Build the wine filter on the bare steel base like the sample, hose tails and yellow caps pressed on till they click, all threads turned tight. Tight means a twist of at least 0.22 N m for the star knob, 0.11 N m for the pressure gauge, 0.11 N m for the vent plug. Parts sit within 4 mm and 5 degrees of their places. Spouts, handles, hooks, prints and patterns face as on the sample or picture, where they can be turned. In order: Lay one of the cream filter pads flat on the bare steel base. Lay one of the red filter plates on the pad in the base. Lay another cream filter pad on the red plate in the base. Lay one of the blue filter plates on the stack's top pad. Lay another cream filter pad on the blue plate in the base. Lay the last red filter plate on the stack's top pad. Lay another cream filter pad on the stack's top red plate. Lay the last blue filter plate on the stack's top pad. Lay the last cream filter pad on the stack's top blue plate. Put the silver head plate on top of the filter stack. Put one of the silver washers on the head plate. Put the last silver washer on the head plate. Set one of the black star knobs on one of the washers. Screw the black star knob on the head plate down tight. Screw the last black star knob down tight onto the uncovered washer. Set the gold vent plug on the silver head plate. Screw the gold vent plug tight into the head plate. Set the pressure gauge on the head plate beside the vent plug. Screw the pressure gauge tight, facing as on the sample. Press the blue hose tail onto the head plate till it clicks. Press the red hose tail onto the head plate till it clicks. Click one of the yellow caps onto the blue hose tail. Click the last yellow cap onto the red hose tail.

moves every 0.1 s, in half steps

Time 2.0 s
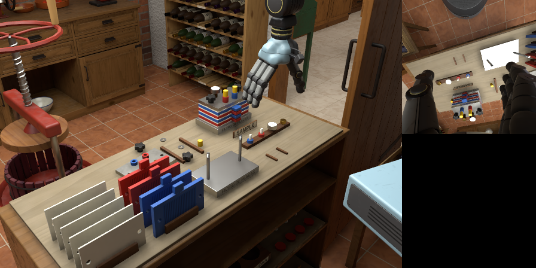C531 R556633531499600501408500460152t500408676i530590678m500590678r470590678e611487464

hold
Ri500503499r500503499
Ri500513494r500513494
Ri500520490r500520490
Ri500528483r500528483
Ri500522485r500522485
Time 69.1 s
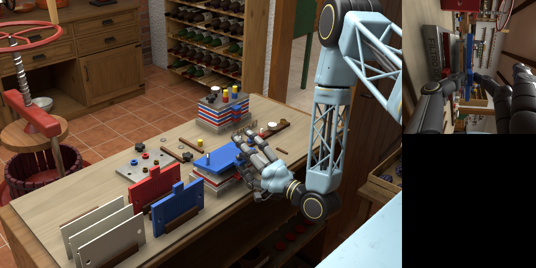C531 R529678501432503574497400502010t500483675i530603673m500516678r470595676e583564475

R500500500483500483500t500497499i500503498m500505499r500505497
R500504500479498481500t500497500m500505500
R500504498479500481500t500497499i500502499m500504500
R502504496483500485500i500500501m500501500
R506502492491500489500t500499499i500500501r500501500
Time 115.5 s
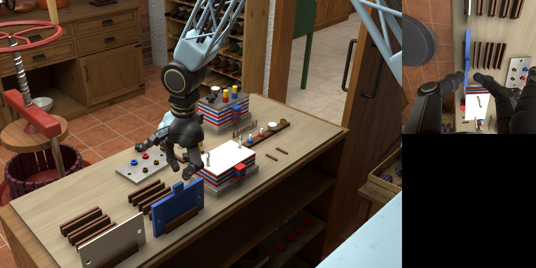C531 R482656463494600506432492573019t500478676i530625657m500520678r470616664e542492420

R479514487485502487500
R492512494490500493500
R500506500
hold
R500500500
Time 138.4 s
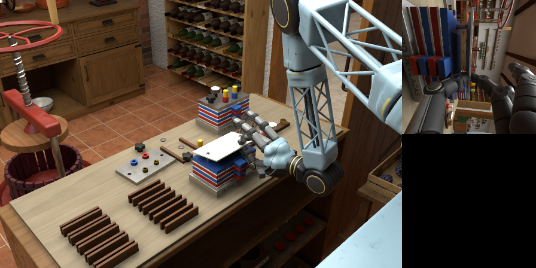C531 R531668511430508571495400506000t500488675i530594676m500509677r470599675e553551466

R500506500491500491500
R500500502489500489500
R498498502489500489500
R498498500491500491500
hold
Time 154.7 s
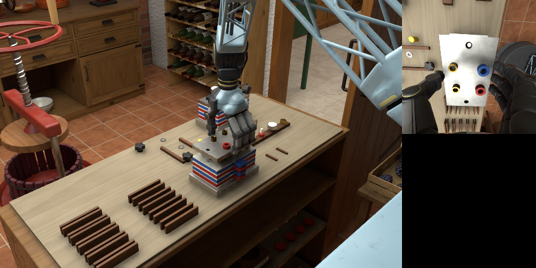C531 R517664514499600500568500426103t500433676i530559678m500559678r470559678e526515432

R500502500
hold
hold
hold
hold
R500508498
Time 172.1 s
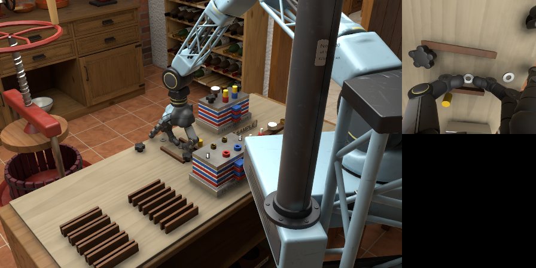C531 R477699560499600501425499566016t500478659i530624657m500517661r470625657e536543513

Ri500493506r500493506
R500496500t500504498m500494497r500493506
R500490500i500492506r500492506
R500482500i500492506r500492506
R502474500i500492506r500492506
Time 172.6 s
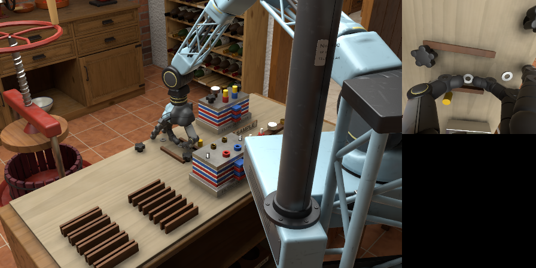C531 R477698560499600501425499566016t500478658i530615665m500517660r470615665e537542512

R502458500i500492505r500492505
R502438500i500493505r500493504
R513422491500502500500
R531418478500504500500i500495503r500494503
R554428465498504500500i500499500r500494503
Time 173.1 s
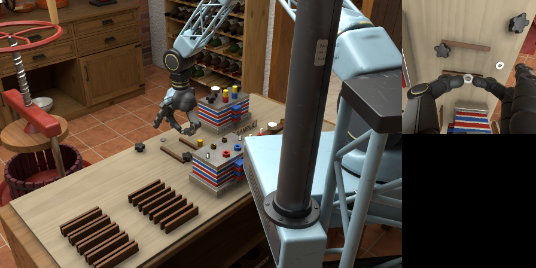C531 R479683559499600501425498567016t500478658i530606671m500517660r470606671e541527508

R571446456498504500500
R579460451498504500500i500499500
R581466449498504498500i500496502
R581468447498504498500
R583468447498504500500e552444469
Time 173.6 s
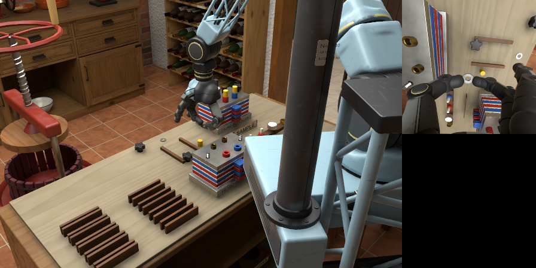C531 R501669545499600501428498570016t500478658i530602673m500517660r470600673e553508499

R583468447498504500500e554446467
R583468449e548448465
R579472449498504498500e544452465
R575480453
R563494462498504500500
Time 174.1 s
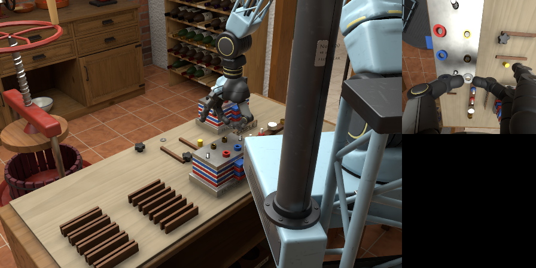C531 R523662531499600501431499572016t500478658i530601673m500517660r470600673e566494489

R540510476
R519516487498502498500
hold
hold
hold
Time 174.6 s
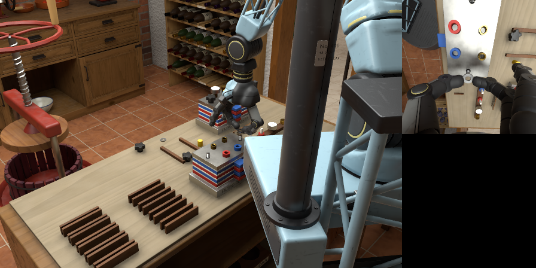C531 R529663527500600501432499573016t500478658i530601673m500517660r470600673e567493488

hold
hold
hold
R500510498
R500520498498500500500
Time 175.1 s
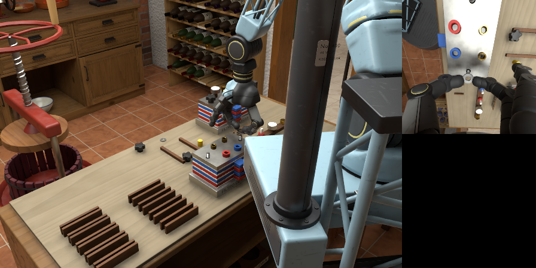C531 R529664527500600501432499573016t500478658i530601673m500517660r470600673e567493489

R500522500
R500516502
R500514500
R500514500
R500518500
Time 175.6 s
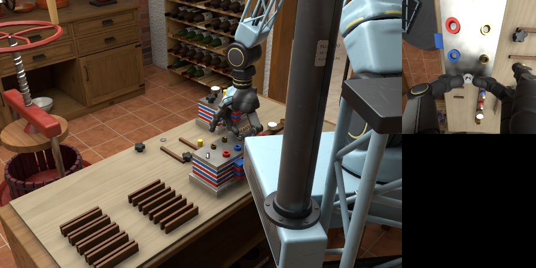C531 R529669527500600500432500573016t500478658i530601673m500517660r470600673e565497492

R500516500
R500510500
hold
hold
hold
Rt500502499m500497499
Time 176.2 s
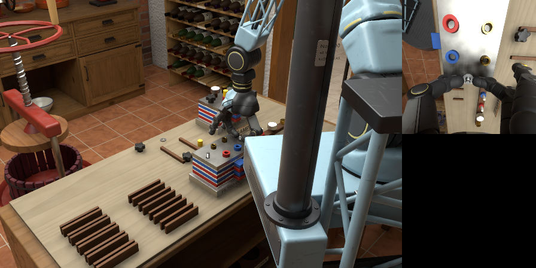C531 R529672527500600500432500573016t500478658i530601673m500517660r470600673e564498493

Rt500501500m500499500
R500500500500502500500t500499500m500501500
R500498500
R500490500t500498500m500502500
R500478500t500496500i500510494m500505500r500510494
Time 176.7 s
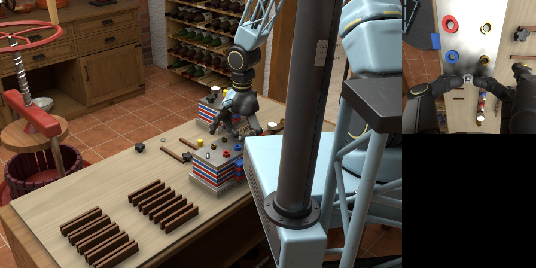C531 R529671527500600500433500574018t500477658i530601673m500518661r470600673e564498493

R500466498t500493500i500516490m500508500r500515491
R502460500t500495499i500516489m500508499r500516490
R502464500i500514490r500513491
R500474500i500509493r500510492
R500488500i500506495m500501500r500507494
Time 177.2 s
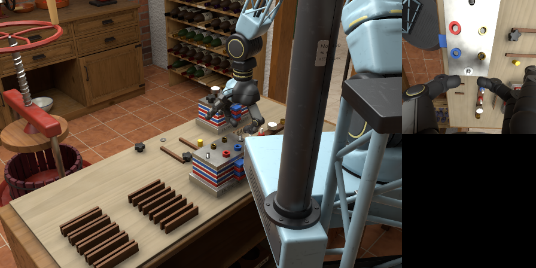C531 R529662527500600500433500574032t500471657i530622659m500526660r470620661e568492487

Ri500502498r500505496
R500500500i500503497
hold
hold
hold
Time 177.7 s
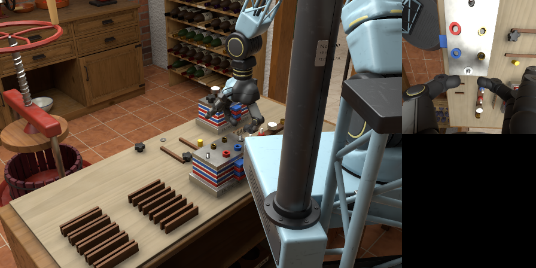C531 R529662527500600500433500574033t500471657i530622660m500527660r470625657e568492487

R490492507m500501500
R473486518
R448496535
R427516549
R414530557
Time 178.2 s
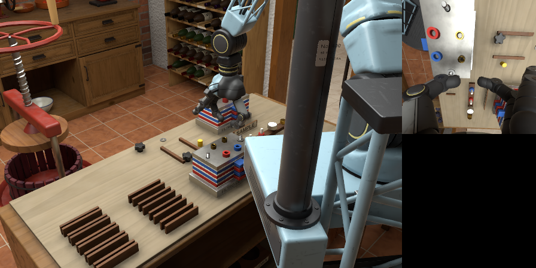C531 R516662536500600499433501574034t500471657i530622660m500527660r470625657e564496491

R412536557
R414536557e453562543
R414536557e455564539
R412538559
R412538557
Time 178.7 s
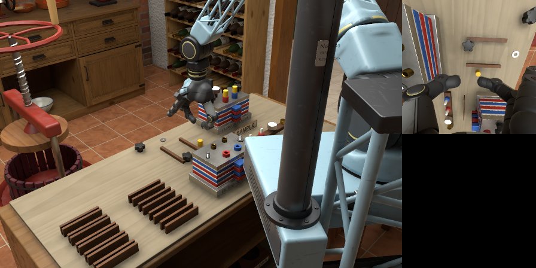C531 R492672552500600499433501574034t500471657i530622660m500528660r470625657e550514503

R412536557504500502500
R414536559
R414538559
R414540557
R421544553
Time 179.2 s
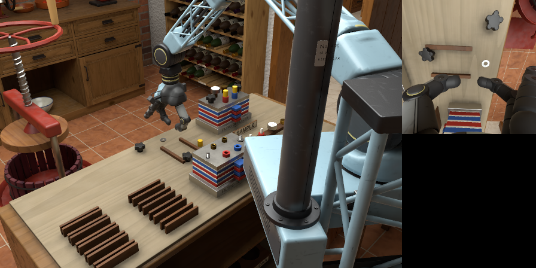C531 R471681566500600499433501574034t500471657i530622660m500528660r470625657e536536510

R431544546
R452542531
R475534518
R492518507
hold
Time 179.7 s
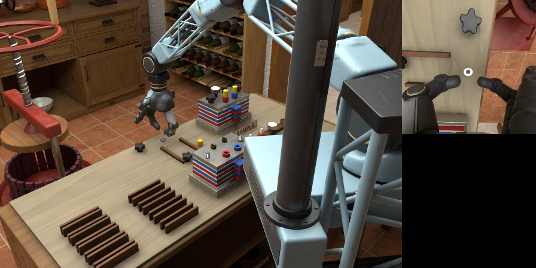C531 R459691574499600500433500574034t500471657i530622660m500528660r470625657e528552512

R502500500
hold
R500500500
hold
hold
R500512500500498500500
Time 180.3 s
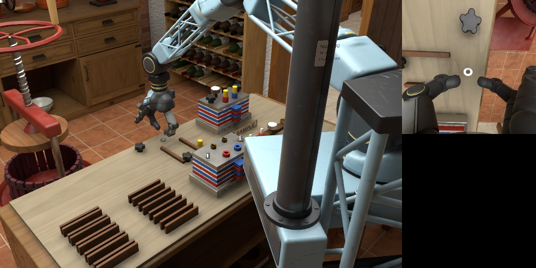C531 R459691574499600500432499574034t500471657i530622659m500528660r470625657e528552512

R500526500
R500534500
R500532500
R500524500502500500500
R502518500
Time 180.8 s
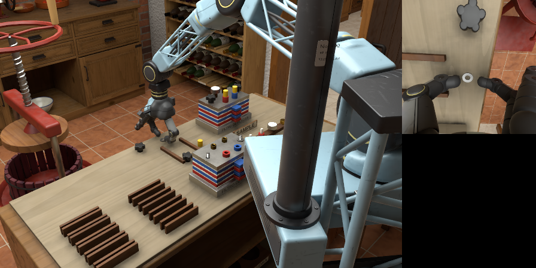C531 R459699574499600501432499573034t500471657i530622660m500528660r470625657e526558513

hold
R500502500
hold
hold
Rt500504500i500503497m500497500
Rt500505500m500496500
